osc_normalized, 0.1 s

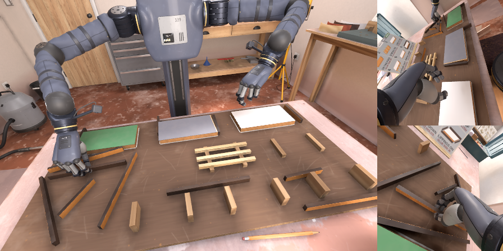R 603 -363 32, -7 0 -100, 100 6 -7, 8, tips 15 34 124, 24 57 126, 6 57 125, -10 40 66, -21 39 59. L 458 239 124, 0 0 -100, -47 88 0, 31, tips 15 -24 125, 24 -70 125, 6 -70 126, -10 -40 66, -22 -39 60. Base. Camera 1009 -45 482, -78 7 -63, 14 99 -6

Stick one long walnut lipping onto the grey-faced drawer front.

[-0.001, -0.001, 0.002, 0.000, 0.000, 0.000, 1.00, 0.003, 0.021, -0.008, 0.000, -0.010, -0.003, 0.000, -0.013, -0.003, 0.000, 0.000, 0.000, 0.000, 0.000, 0.000, 0.000, 0.000, 0.000, 0.000, 0.000, 0.000, 0.36, 0.000, 0.000, 0.000, 0.000, 0.000, 0.000, 0.000, 0.000, 0.000, 0.000, 0.000, 0.000, 0.000, 0.000, 0.000, 0.000, 0.000, 0.000]
